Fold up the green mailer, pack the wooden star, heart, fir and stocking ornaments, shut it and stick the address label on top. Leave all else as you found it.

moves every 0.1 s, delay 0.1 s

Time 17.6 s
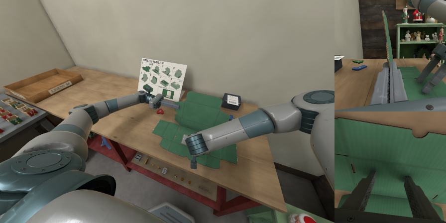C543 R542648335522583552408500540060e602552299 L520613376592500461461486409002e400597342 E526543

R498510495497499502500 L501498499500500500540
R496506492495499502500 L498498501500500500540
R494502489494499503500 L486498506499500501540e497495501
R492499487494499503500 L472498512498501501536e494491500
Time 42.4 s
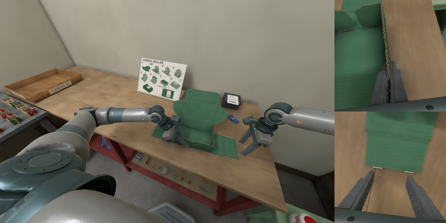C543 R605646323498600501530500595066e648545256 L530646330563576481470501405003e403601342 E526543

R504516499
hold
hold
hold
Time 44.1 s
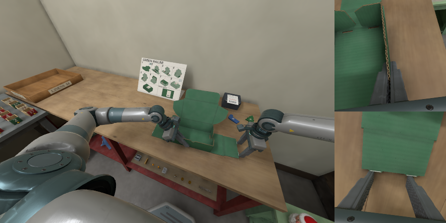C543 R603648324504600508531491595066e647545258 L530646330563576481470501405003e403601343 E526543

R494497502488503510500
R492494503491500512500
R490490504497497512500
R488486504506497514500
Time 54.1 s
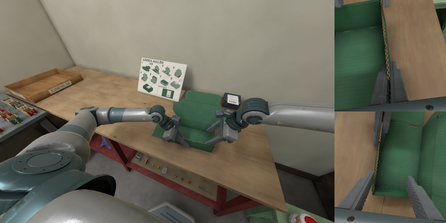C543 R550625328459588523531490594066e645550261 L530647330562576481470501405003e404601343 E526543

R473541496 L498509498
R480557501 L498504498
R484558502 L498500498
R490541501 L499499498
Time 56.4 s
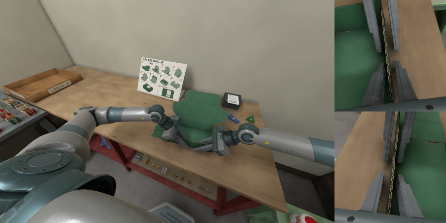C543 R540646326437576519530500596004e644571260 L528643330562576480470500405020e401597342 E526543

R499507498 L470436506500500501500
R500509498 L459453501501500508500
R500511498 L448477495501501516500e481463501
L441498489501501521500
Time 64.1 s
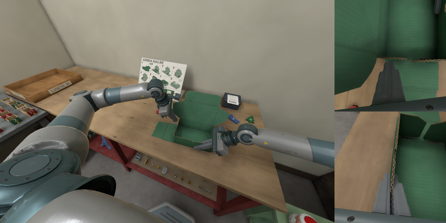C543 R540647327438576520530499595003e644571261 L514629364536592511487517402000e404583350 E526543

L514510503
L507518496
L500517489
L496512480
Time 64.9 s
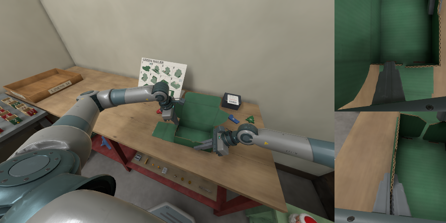C543 R540647327438576520530499595003e644571261 L514631358533594512485518403000e409584352 E526543

hold
hold
hold
R500511498500500501500
hold
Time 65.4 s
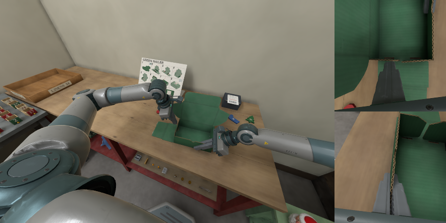C543 R540647327438576520530499595003e644571261 L513629358533594512485518403000e408582352 E526543

hold
L474497497492507510540
L449496495486513519540
L432505500487512520540
L430518507492508515526
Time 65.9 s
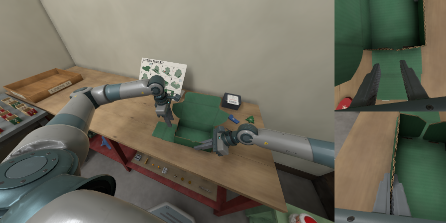C543 R540647327438576520530499595003e644571261 L501629357520598500474505404053e404578351 E526543

L431529514497503511500
L434534517500501509500
L446537515503500511500
L461540511504500512500
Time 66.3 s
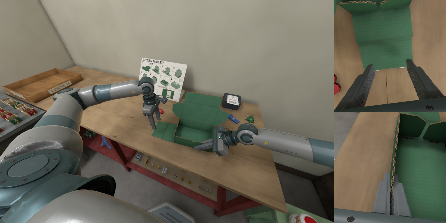C543 R540647327438576520530499595003e644571261 L482637361510599497471500404067e394577346 E526543

L478535506503500510500
L490527503
L497516501e502503501
hold
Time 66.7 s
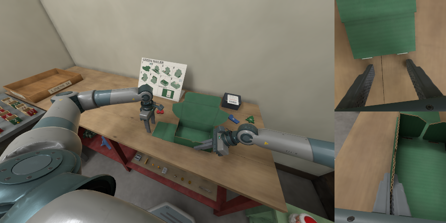C543 R540647327438576520530499595003e644571261 L474649364500600500471500404067e391580343 E526543

hold
hold
hold
L503501500500501500500
L507501501500502500500
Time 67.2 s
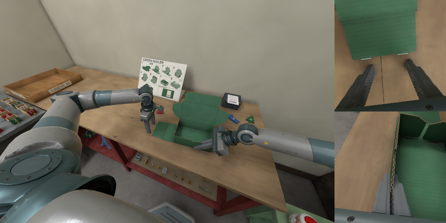C543 R540646327438576520530499595003e644571261 L474649364500600500471500404066e392579344 E526543

L512501500500504500500
L514501498500505500500
L511501497501505500500
L508500498502503499500
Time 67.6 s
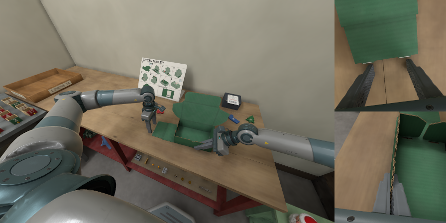C543 R540646327438576520530499595003e644571261 L477649364500600500467500406066e394580346 E526543

L506498498505502498500
L506497498508501496500
R499511498 L507497497508499496500
L507498497505496496500
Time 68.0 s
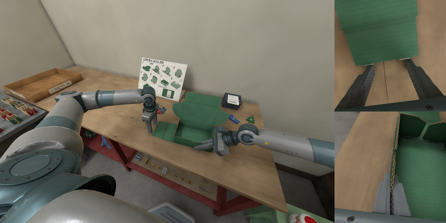C543 R541646327438576520530499595003e645571261 L477648364500600506467506406067e393580345 E526543

L507499496501494498500
L506499496497493499500
L506498497490495499500
L507495497484497498500
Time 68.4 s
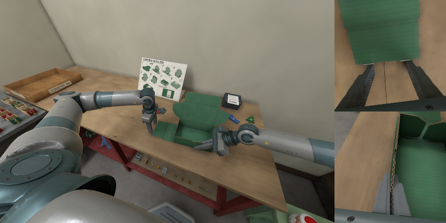C543 R541646327438576520530499595003e645571260 L477648364500600507472507404066e394580345 E526543

L509493497486500495500
L510491497491503491500
L513486496497503485500
L516481495499501479500
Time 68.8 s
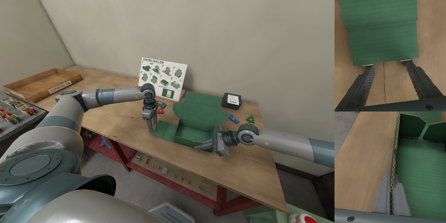C543 R541646327438576520530499595003e645571260 L478646363504600493471495405066e393579344 E526543

L521480493498499475500
L525484492496499474500
L520489494496499481500
L512494497497499488500
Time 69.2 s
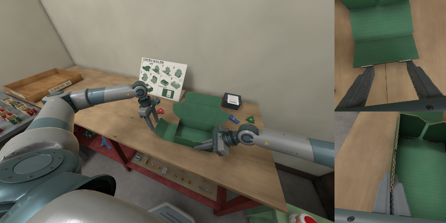C543 R541646327438576521530499595003e645571261 L484641362529595490469500405066e384578339 E526543

hold
hold
hold
L501499499
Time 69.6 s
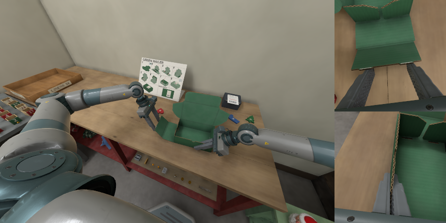C543 R540646327438576520530499595003e644571261 L485640361536593489470500405067e382578338 E526543

hold
L509500497499500497500
L522502494498500492500
L532500491498500492500
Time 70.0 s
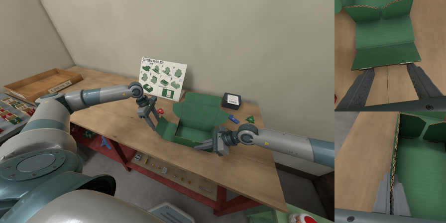C543 R540646327438576521530499595003e644571261 L486640361537592488470500405067e382578338 E526543

L535493490499500497500
L533484490501500503500
L533477489502500507500
L532473490504500511500
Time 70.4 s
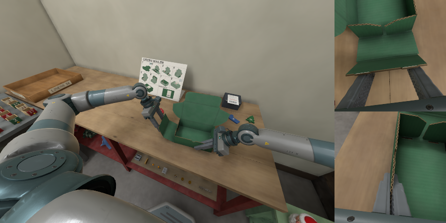C543 R541646327438576520530499595003e645571261 L497637358540591487470500405067e391581343 E526543

L532473489504500513500e554492533
L535477489505500514500e561490534
L538482488504500513500
L540489488503500511500
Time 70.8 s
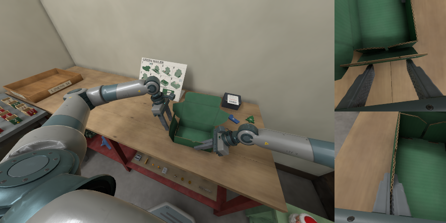C543 R540646327438576521530499595003e644571261 L507630354527596491470500405067e409579353 E526543

L541496487
L537504488502500504500
L532511490502500503500
L527517491502500504500
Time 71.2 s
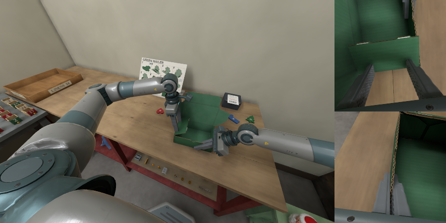C543 R540646327438576521530499595003e644571261 L519628351519598494470500405067e425579358 E526543

L524522492502500505500
L521525493502500506500
L515526495502500507500
L507525497502500507500
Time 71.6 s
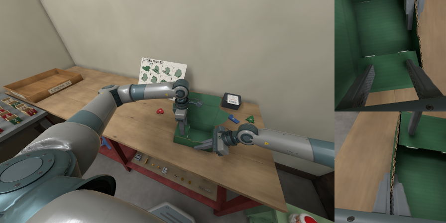C543 R540646327438576520530499595003e644571261 L527635348513599496470500405067e437582359 E526543

L500523500502500507500
L493521502502500506500
L485519505502500507500
L477516507503500508500
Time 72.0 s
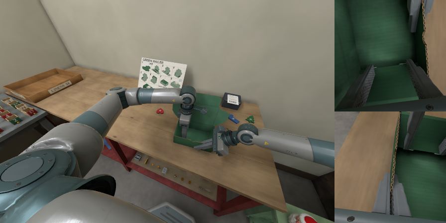C543 R540646327438576520530499595003e644571261 L527642348505600499470500405067e440585359 E526543

L471511509503500509500
L472507508502500507500
L476504508
L480502508504500504500
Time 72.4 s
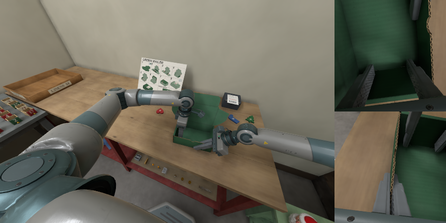C543 R539646327438576520529499596003e643571262 L521645350499600501470500405066e437584359 E526543

L488496507510501501500
L497487507518501498500
L504477507527501494500
L505470508534501492500
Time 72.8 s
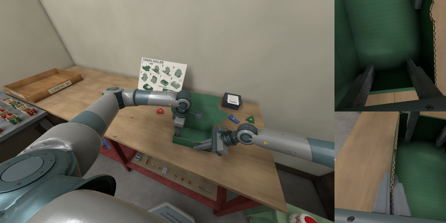C543 R539646327437576520529499596003e644571261 L518644352499600509471508405066e436583359 E526543

L506467508539501489500e511478506
L504470507534495491500e520469509
L500480505522484495500e532466509
L498494504510479498500e532470508
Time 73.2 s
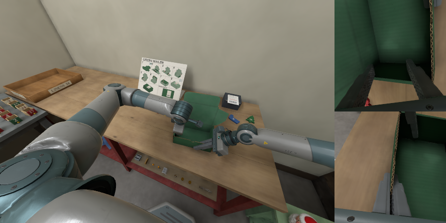C543 R540647327438576520529499596003e644571261 L520634355508586550477550417067e441575361 E526543

L498507503503483499500e524477505
L499515502e515482503
L499518500e510484502
L499516499e505488502
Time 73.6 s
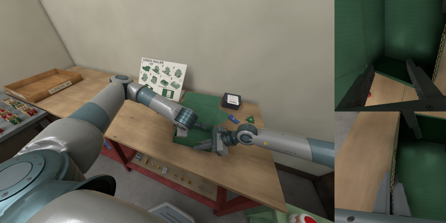C543 R540647327438576521530499595003e644571261 L519635356500583555492555417067e447570363 E526543

hold
L499513499
hold
hold
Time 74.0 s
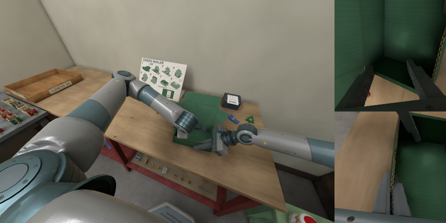C543 R540647328438576521530498595003e644572262 L519637356500581558493558419068e450565364 E526543

L499505499
L500497499494501501500
L503486496489505501500
R501510496 L504475493483509501500
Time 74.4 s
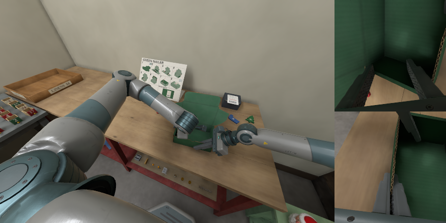C543 R540646328438576521530499595003e644571261 L519636356500582558492557419067e450565363 E526543

R501505496 L497467485472517497500
R501499496 L487465477464523493500
R501498497 L486472479469521491500
R500497497 L491482485
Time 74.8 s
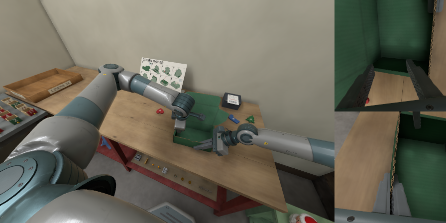C543 R540646326438576520530499595003e644571260 L517627351510595528477530407067e428556361 E526543

hold
hold
R500499499
hold
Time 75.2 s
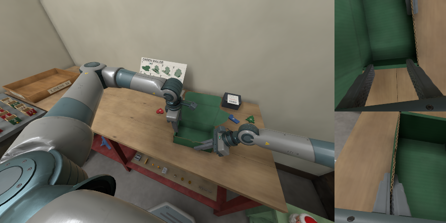C543 R540646326437575520530500595003e644571260 L516624348516597517470521407067e424555360 E526543

hold
hold
R499499500 L499500499
hold
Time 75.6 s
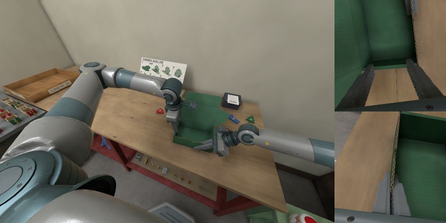C543 R540646326437575520530500595003e644571260 L516624348516597517470521407067e423555360 E526543

hold
R499499499
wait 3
R500499499500500500540 L500480499
R500498499500500500540 L500464499
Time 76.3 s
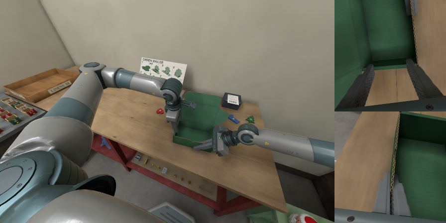C543 R539646326437575520530500595008e644571260 L515623348516597517470521407067e423555360 E526543

R501488499500500500540e501491501 L500464498
R502476498500500500511 L499478498
R505463497
R508455497
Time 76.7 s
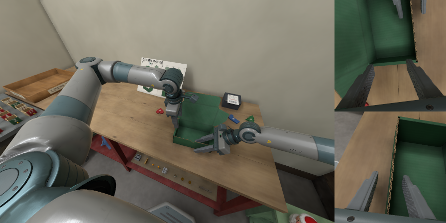C543 R540641326437575520530500595050e644569260 L515614348516597517470521407067e423550360 E526543

R511451496
R511451495
R508464496
hold
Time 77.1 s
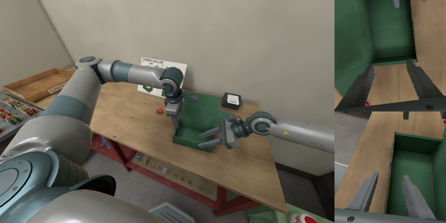C543 R543626325437575520530500595050e647560257 L515614348516597517470521407067e423550360 E526543

hold
hold
hold
hold
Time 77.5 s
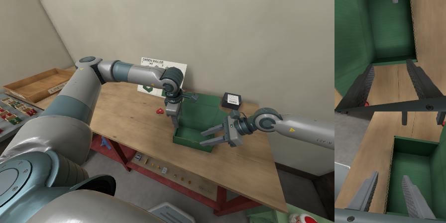C543 R544623325437575520530500595050e648558255 L515614348516597517470521407067e423550360 E526543

hold
hold
L501499499
R500499499
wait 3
B503497505
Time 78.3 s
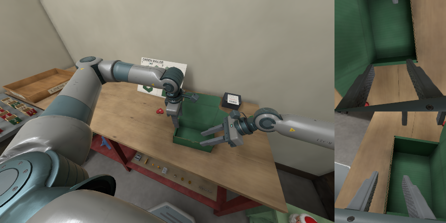C543 R544623325437575520530500595050e648558255 L516614348516597517470521407067e423550360 E526543

B509491517
R501500499 B516484529
L502500500 B517483529
B510490517
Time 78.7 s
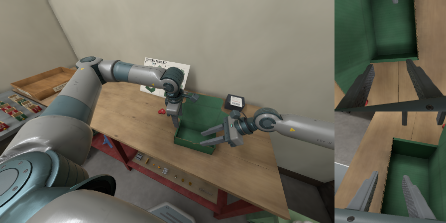C543 R544623325437575520530500595050e650558257 L516614349516597517471521407067e424550360 E526543

hold
hold
hold
hold
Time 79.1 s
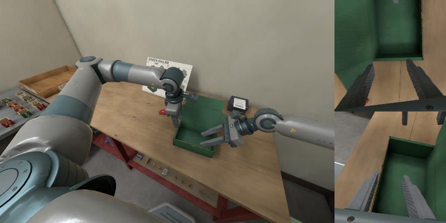C543 R544623324437575520530500595050e648558255 L515614348516597517470521407067e423549360 E526543

hold
hold
hold
hold
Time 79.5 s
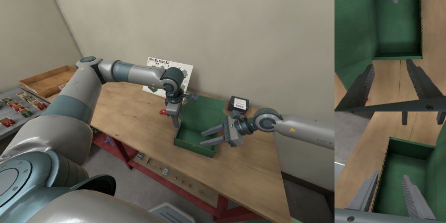C543 R544623325437575519530500595050e648558255 L516614348516597517470521407067e423550360 E526543

hold
hold
hold
R526499495499506498532 L476501497498502499537
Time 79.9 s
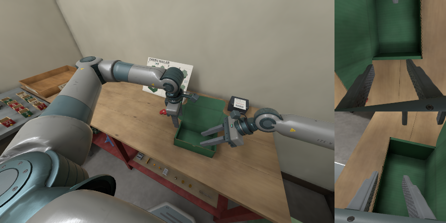C543 R544623325437575520530500595050e648558255 L516614348516597517470521407067e423550360 E526543

R553499490497512496500 L453504499495504499500
R575501489496518495500 L440508513493506498500
R581505493495520494500e523490448 L445511531492507498500
R582509506495520494500e516493460 L459515550492507498500
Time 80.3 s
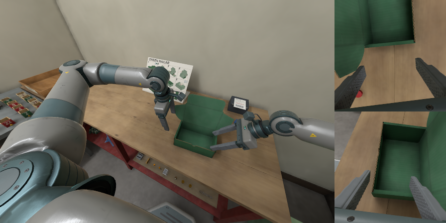C543 R564623322445579526545502589082e656556241 L500616352519598510465516407104e403553354 E526543

R581512521495520493500e508493477 L473517564492507499500
R576511536495520494500e502494494 L484519571493507499500
R571509546495519494500 L490518573494507499500
R566506553496518494500 L491518573494506498500e518509509
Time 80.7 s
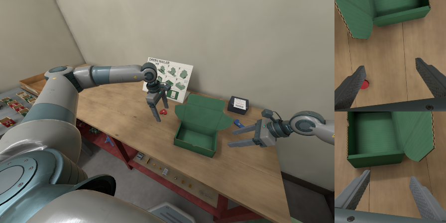C543 R589627332456584533564504577082e657553235 L493622374520598499458507409104e398556351 E526543

R563505557496518493500 L490517573494506498500e523508511
R561504559496518493500 L489517573494506498500e531509514
R561504559496518494500 L489517568495506498500e538510517
R562503559496517494500 L493512549497505499500
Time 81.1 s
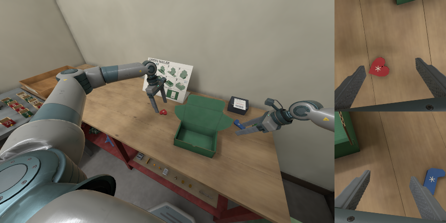C543 R607630348467588535576503564082e655553242 L490628395522597490453502412104e403559353 E526543

R560502555497516494500
R542501539498512495500
R523500521 L500498500501500500500
R508499507 L500498499
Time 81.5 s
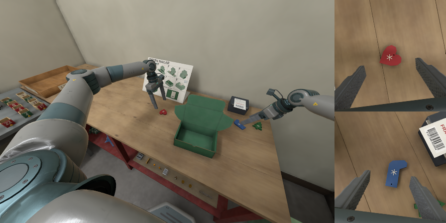C543 R625631364477591536586501551082e648553256 L489630404522597487450500414104e410561355 E526543

hold
L501499499
hold
hold
hold
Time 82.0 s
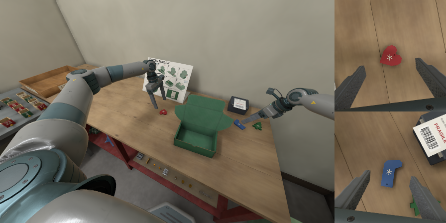C543 R626631365479591536587500550082e647553256 L489630404523597487450500413104e410561356 E526543

L501498499
hold
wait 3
R497516506500500500487 L503517498500500500483
R494532512 L505534496
